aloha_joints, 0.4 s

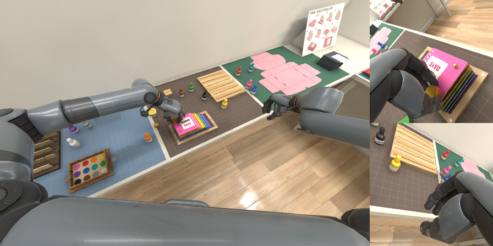R joints 42 101 -71 127 43 -34 65, 520 -335 154, 0 1 -100, 100 7 0, 21, tips 17 28 123, 25 66 125, 6 66 124, -13 40 67. L joints 47 59 -62 110 88 -48 -32, 510 82 82, 0 -2 -100, -14 99 -2, 19, tips 17 -30 123, 25 -65 125, 6 -65 124, -13 -42 57. Torso joints 697. Base. Head 4 56. Camera 120 5 640, 56 4 -83, 7 -100 0
[0.814, 1.028, -1.085, 1.916, 1.539, -0.832, -0.565, 0.20, 0.017, -0.030, 0.123, 0.025, -0.065, 0.125, 0.006, -0.065, 0.124, -0.013, -0.042, 0.057, 0.735, 1.760, -1.232, 2.219, 0.749, -0.587, 1.127, 0.22, 0.017, 0.028, 0.123, 0.025, 0.066, 0.125, 0.006, 0.066, 0.124, -0.013, 0.040, 0.067, 0.697, 0.000, 0.000, 0.000, 0.068, 0.977]

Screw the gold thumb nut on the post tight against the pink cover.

[0.976, 0.766, -1.060, 1.509, 1.892, -1.389, -1.454, 0.04, 0.018, -0.041, 0.120, 0.025, -0.060, 0.124, 0.006, -0.061, 0.122, -0.013, -0.041, 0.057, 0.735, 1.760, -1.232, 2.217, 0.753, -0.584, 1.124, 0.22, 0.017, 0.028, 0.123, 0.025, 0.066, 0.125, 0.006, 0.067, 0.124, -0.013, 0.040, 0.067, 0.697, 0.000, 0.000, 0.000, 0.067, 0.976]
